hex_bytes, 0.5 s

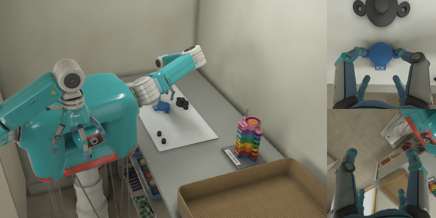R -237 612 785, 0 100 0, 88 0 47, 126, tips 0 -73 123, 72 0 123, 0 72 123, -72 0 123. L 4 983 1671, 0 100 0, 92 0 -40, 85, tips 0 49 123, 50 0 123, 0 -49 123, -49 0 123. Base. Camera 1925, 0 54 84, 100 0 0

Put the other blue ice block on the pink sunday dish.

800800800800800800000800800800800800800800800800800800800824800AAA8007FD86852B800800800800800800800800800800800800800800800
